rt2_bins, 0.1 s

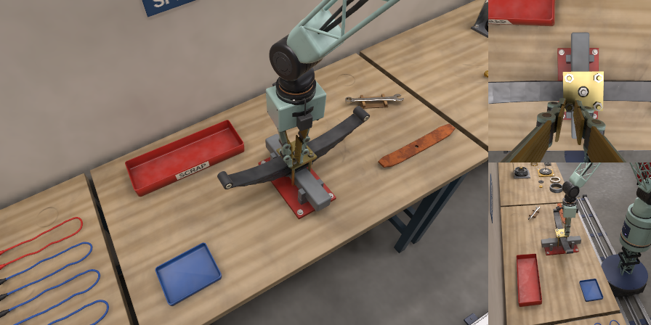R 723 185 183, -1 0 -100, -15 -99 0, 18. Base. Camera 224 538 960, 57 -23 -79, -48 -87 -9

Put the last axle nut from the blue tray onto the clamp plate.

0 128 128 127 128 128 128 255 128 128 128
